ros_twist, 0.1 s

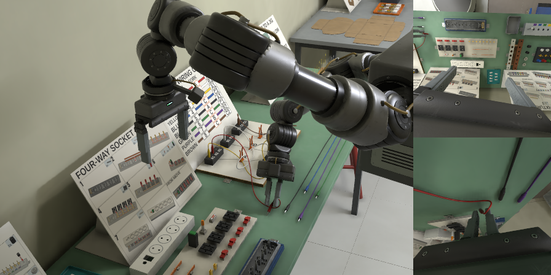R 435 58 31, -22 60 -77, -94 -34 0, 15. L 450 471 429, 0 0 -100, 0 100 0, 110. Base. Camera -252 1170 998, 56 -67 -49, -78 -62 -5

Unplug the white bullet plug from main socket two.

right_twist: {linear: {x: 0.029, y: -0.059, z: 0.143}, angular: {x: 0.03, y: -0.09, z: 0.08}}
right_gripper: {position: 0.015}
left_twist: {linear: {x: 0.000, y: 0.000, z: 0.000}, angular: {x: 0.00, y: 0.00, z: 0.00}}
left_gripper: {position: 0.110}
cmd_vel: {linear: {x: 0.000, y: 0.000}, angular: {z: 0.00}}
